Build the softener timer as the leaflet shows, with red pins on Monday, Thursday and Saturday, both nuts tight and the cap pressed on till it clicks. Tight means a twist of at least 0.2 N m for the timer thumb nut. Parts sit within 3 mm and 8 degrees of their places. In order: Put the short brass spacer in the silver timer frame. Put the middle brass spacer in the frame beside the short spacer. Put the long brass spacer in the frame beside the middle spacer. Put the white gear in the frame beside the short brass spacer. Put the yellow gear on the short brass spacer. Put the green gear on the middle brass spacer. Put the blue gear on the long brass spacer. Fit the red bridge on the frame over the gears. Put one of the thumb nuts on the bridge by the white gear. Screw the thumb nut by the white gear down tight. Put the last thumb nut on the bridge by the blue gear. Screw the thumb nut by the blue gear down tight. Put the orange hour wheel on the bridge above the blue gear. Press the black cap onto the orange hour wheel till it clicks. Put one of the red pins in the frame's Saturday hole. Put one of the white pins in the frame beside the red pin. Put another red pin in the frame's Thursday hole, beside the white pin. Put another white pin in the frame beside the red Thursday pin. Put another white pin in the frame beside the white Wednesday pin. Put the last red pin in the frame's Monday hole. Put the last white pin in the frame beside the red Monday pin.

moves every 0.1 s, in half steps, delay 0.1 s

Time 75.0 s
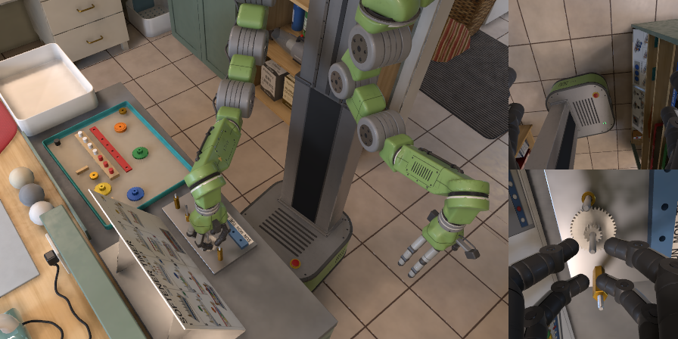C551 R478760406500600499585500553024t518479647i518519646m482512647r482486646e493704483 L617749389500600500414500449126t518574647i518426647m482426647r482574647e589708458

R467432538500498500500t500502500
R441446563t500501500r500498500
R415468583503498500500
R400484589503496500500
R390502589503496500500
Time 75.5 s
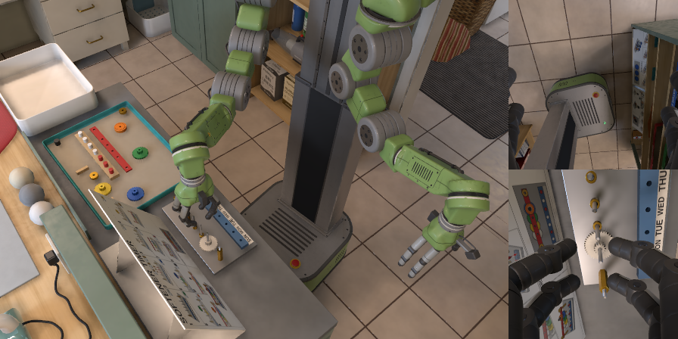C551 R470746415500600498584501554026t518479647i518521646m482521647r482479646e489703490 L617749389500600500414500449126t518574647i518426647m482426647r482574647e589708458

R387510584503496500500
R383518578502496501500
R383522573502496501500
R381526569502496501500
R377528563502496501500
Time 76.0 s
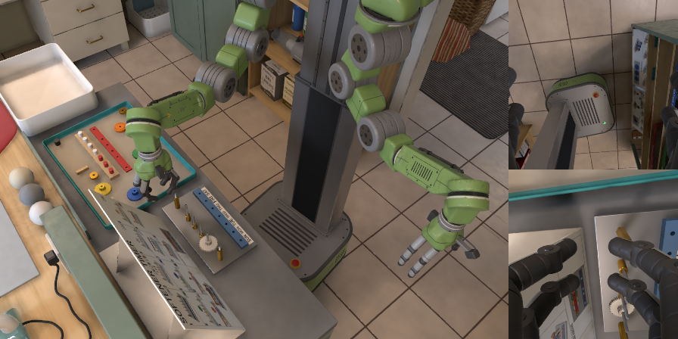C551 R438748438500600499582500557026t518479647i518521646m482521647r482479646e478706501 L617749389500600500414500449126t518574647i518426647m482426647r482574647e589708458

R377534558
R377536550499496502500
R384542543
R396544534499498502500
R420546523
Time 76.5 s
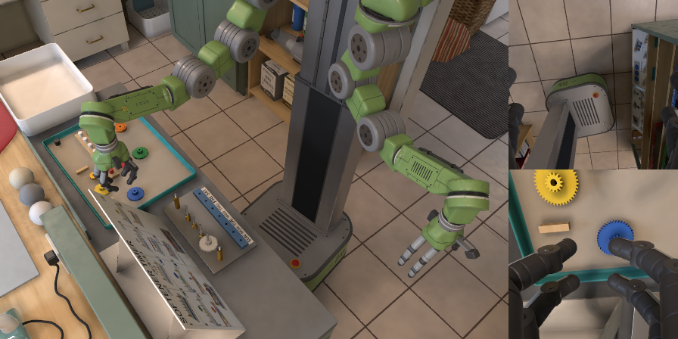C551 R407758451501600500580499560026t518479647i518521646m482521647r482479646e462704504 L617749389500600500414500449126t518574647i518426647m482426647r482574647e589708458

R445546515
R472540509
R492530504
R502518501
hold
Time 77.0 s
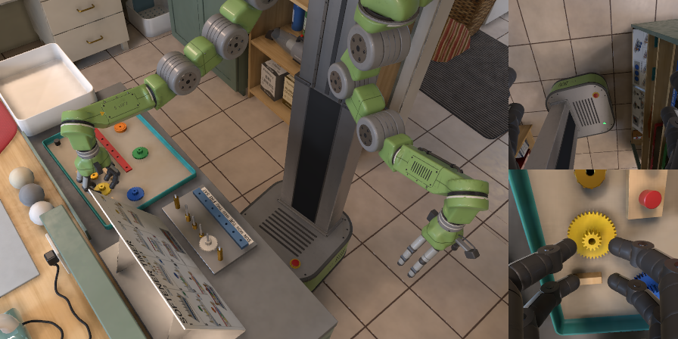C551 R394769455501600500580499560026t518479647i518521646m482521647r482479646e453701504 L617749389500600500414500449126t518574647i518426647m482426647r482574647e589708458

hold
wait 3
R502498501
hold
R503498503500498500500
hold
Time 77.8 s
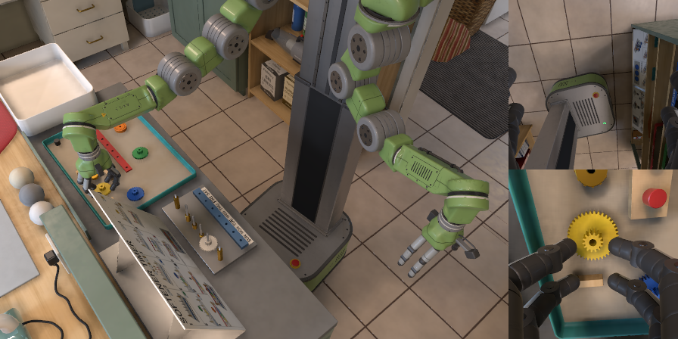C551 R394769454500600500580500560026t518479647i518521646m482521647r482479646e453701504 L617749389500600500414500449126t518574647i518426647m482426647r482574647e589708458

hold
R502500501
R502504501
R502510501
R500514503
R499516502
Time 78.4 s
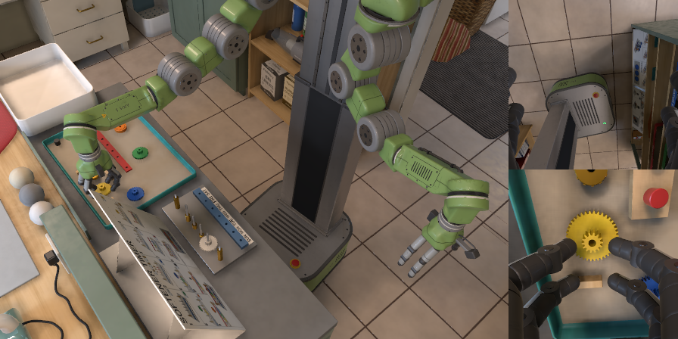C551 R394771454500600500579500561026t518479647i518521646m482521647r482479646e453702503 L617749389500600500414500449126t518574647i518426647m482426647r482574647e589708458

R500512503
hold
hold
hold
Rt500505500i500495500m500495500r500505500
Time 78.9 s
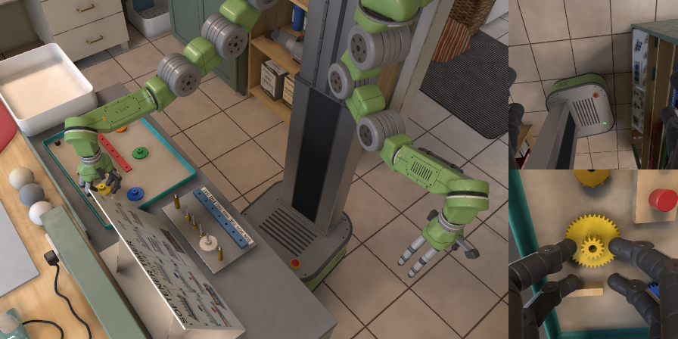C551 R394773454500600500579500561026t518479647i518521646m482521647r482479646e453702503 L617749389500600500414500449126t518574647i518426647m482426647r482574647e589708458

hold
R500496503t500505500m500495500
Rt500505500i500495500m500495500r500505500
Rt500505500i500495500m500495500r500505500
Rt500505500i500495500m500495500r500505500
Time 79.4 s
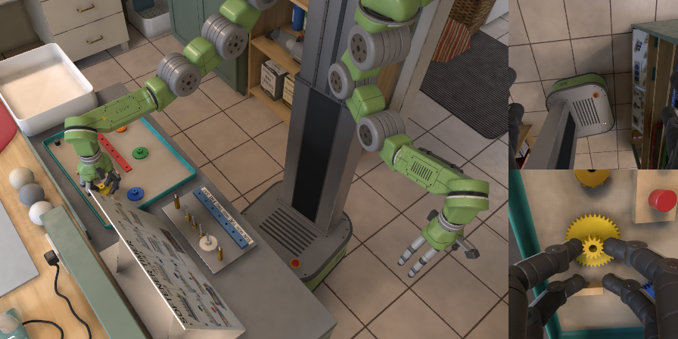C551 R394773454500600500579500561014t518485647i518516647m482515647r482485647e453702503 L617749389500600500414500449126t518574647i518426647m482426647r482574647e589708458

Rt500499500i500500499m500494500r500505500
Rm500494500r500505500
Rt500499499i500500499m500494500r500505500
Rm500495500r500505500
Rt500502499m500498499r500501499
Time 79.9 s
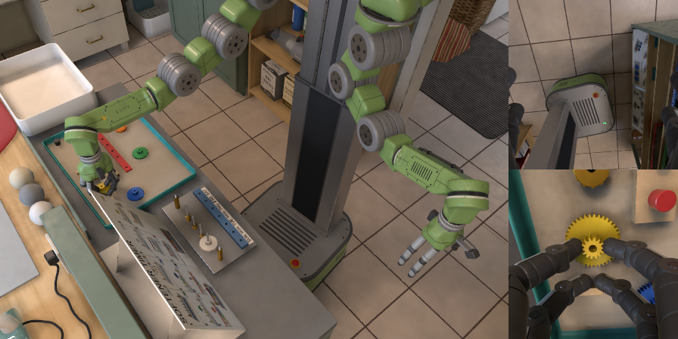C551 R394773454500600500579500561015t518485647i518516646m482507647r482492647e453702503 L617749389500600500414500449126t518574647i518426647m482426647r482574647e589708458

Rt500506498i500493498m500493496r500506497
Rt500510496i500487495m500487493r500512493
Rt500512495i500483493m500484491r500516492
Rt500511496
Rm500485493
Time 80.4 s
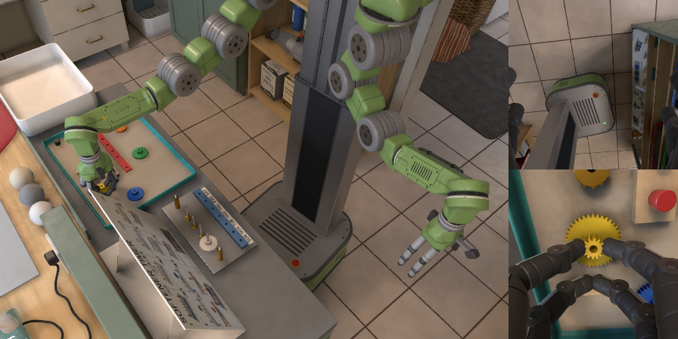C551 R394773454500600500579500561011t518487646i518514646m482505645r482494645e453702503 L617749389500600500414500449126t518574647i518426647m482426647r482574647e589708458

hold
hold
R502480501
R504460501500498500500
R521434493500492500500
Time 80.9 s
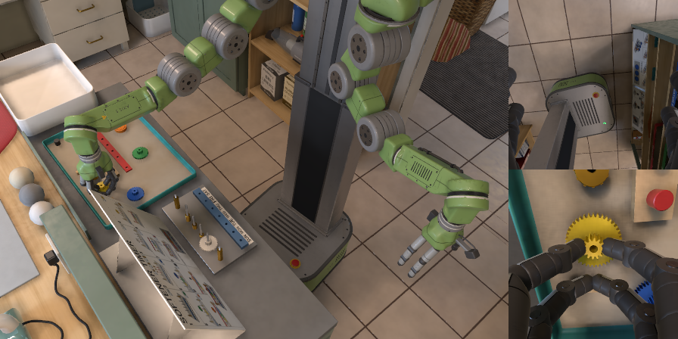C551 R394771454500600500579500561011t518488646i518514646m482504646r482494645e453702503 L617749389500600500414500449126t518574647i518426647m482426647r482574647e589708458

R541422484500482500500
R571422470500472500500
R597432460501464498500
R616448452501458498500
R621460448501454498500
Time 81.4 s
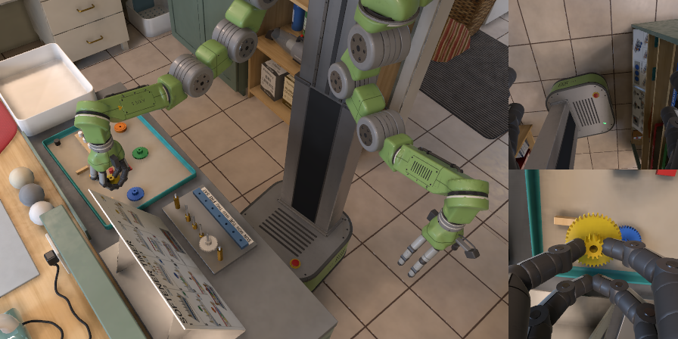C551 R410753447499600499564501577011t518488646i518514646m482504646r482494645e462702503 L617749389500600500414500449126t518574647i518426647m482426647r482574647e589708458

R622470447501452498500
R623476445501450498500
R623484445501448498500
R625488447501450498500
R624492448501452498500
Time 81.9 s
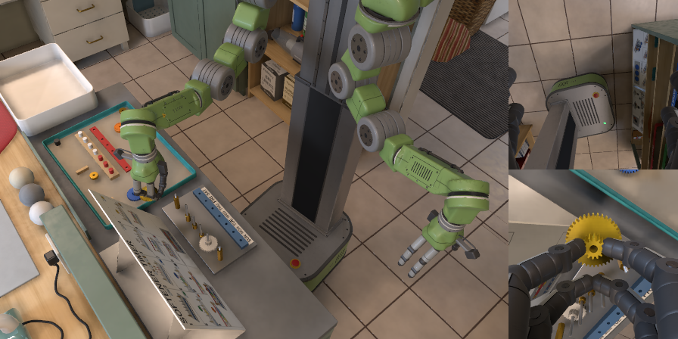C551 R441747433499600500526501597011t518488646i518514646m482504646r482494645e477702499 L617749389500600500414500449126t518574647i518426647m482426647r482574647e589708458

R622496447501456498500
R613504452500462497500
R601512458498470499500
R576524469498478499500
R552532480498486499500
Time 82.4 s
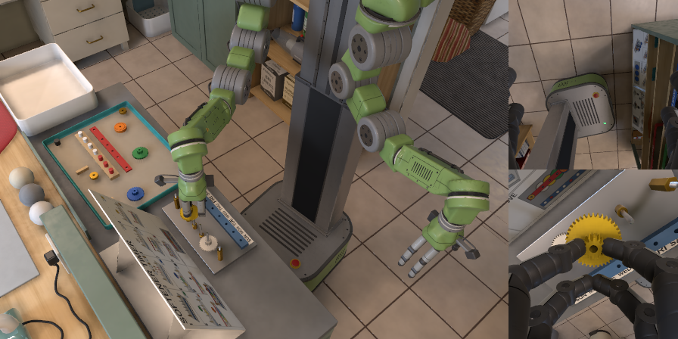C551 R470748419499600500492500600011t518488646i518514646m482504646r482494645e490701493 L617749389500600500414500449126t518574647i518426647m482426647r482574647e589708458

R525534492498494499500
R507528501498498499500
R500516503
hold
hold
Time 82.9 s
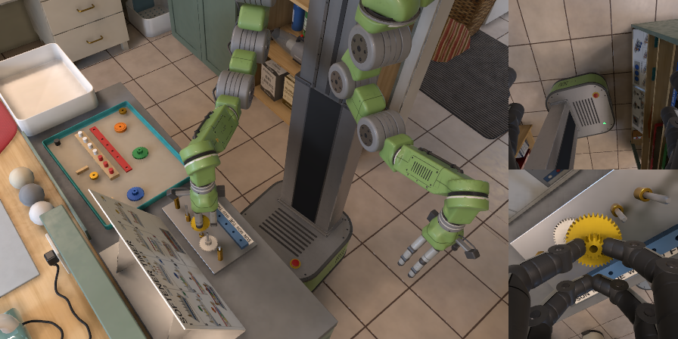C551 R475755417500600500487500599011t518488646i518514646m482504646r482494645e493704492 L617749389500600500414500449126t518574647i518426647m482426647r482574647e589708458

hold
R499500504
hold
R499504504
R500508503
R500510503
hold
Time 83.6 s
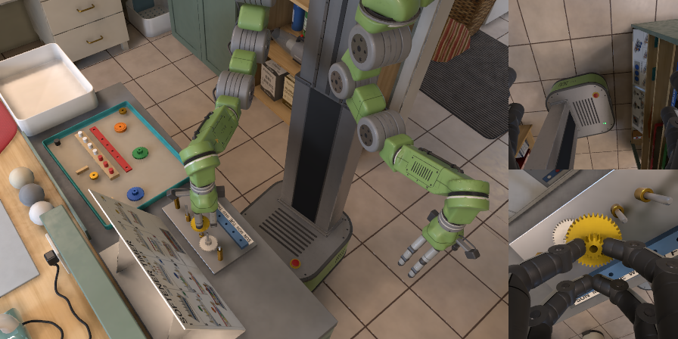C551 R475756417500600500487500599011t518488646i518514646m482504646r482494645e493705492 L617749389500600500414500449126t518574647i518426647m482426647r482574647e589708458

R500502503
R500500503
hold
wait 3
R499498504
hold
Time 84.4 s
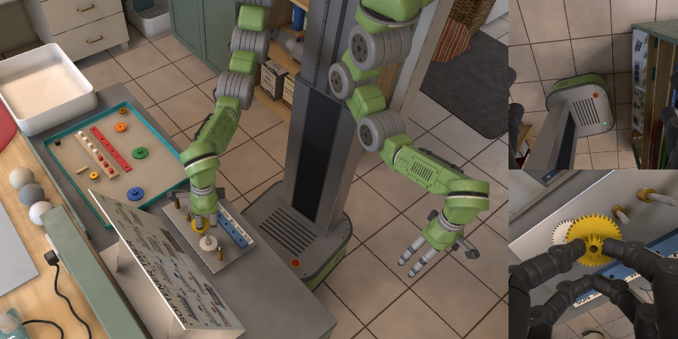C551 R475757417500600500487500599011t518488646i518514646m482504646r482494645e493706492 L617749389500600500414500449126t518574647i518426647m482426647r482574647e589708458

hold
hold
R500512503
R500526503
R500534503
R497534503
